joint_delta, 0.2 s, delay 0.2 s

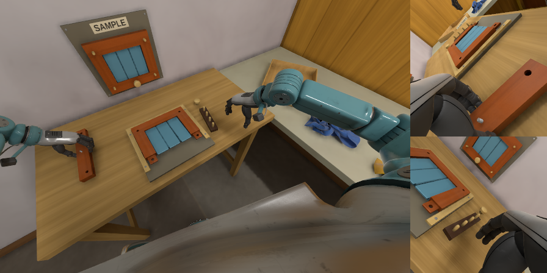R joints 32 63 -35 125 50 -66 29, 442 -267 973, 1 0 -100, 94 35 1, 75, tips 15 2 124, 21 91 126, 4 92 125. L joints 59 32 -32 38 81 -85 -91, 552 347 881, 0 0 -100, -20 98 0, 37, tips 15 -19 124, 21 -71 125, 4 -72 125. Torso joints 358. Base. Camera 119 -24 1403, 54 -19 -82, -33 -94 0

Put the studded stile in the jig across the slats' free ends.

R500501500500500500500501t500500500i500500500m500501500 L473544519653506477627485t503466490i499521494m500512497
